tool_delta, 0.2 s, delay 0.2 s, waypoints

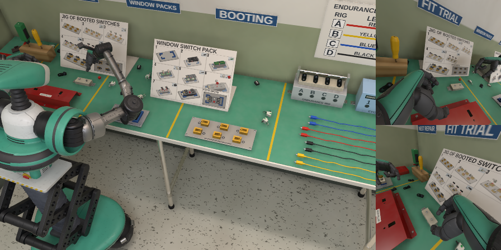R -591 1190 1478, -49 86 -14, -27 0 96, 16, tips 15 25 125, 15 68 125, 7 44 74, -10 40 66, -22 39 59. L -883 1196 1501, 77 56 -29, -35 0 -94, 41, tips 15 -8 124, 15 -85 126, 6 -43 74, -10 -40 66, -21 -39 60. Base. Camera 1338, -4 75 66, 100 6 0

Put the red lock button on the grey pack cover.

R482520508512480475501t500500500i500500500m500499500r500500500l501500500 L500500500500500500499t500500500i499500500m500500500r500500500l500500500 B500500500
